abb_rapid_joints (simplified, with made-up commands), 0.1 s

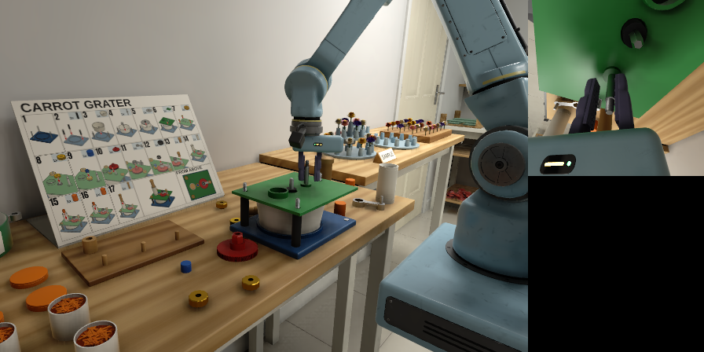R joints 18 24 33 128 -26 40 68, 429 71 115, -5 7 -100, 80 60 0, 21. Torso joints 507. Camera -3 691 328, 64 -72 -28, -75 -67 2
MoveAbsJ [18.2,24.3,33.0,127.6,-25.7,40.2,68.4], v10, fine, tool0;
g_MoveTo 21.1;
Set_torso [507.4];

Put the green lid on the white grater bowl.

MoveAbsJ [19.2,22.9,34.0,126.9,-25.0,42.6,66.5], v60, fine, tool0;
